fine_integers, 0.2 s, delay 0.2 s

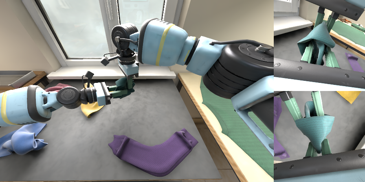R 588 38 327, 0 0 -100, 90 44 0, 11. L 566 65 317, 43 -88 -18, -89 -46 9, 31. Base. Head 0 43. Camera 241 0 609, 73 0 -68, 0 -100 0
58775,3757,32667,-16655,-26616,-12,1116,56554,6503,31656,17250,-9618,13564,3098,0,0,0,-10,7503

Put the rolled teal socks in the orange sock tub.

58793,3734,32663,-16644,-26626,-9,551,55822,8068,31959,17248,-9614,13567,3090,-9,5,0,-4,7512
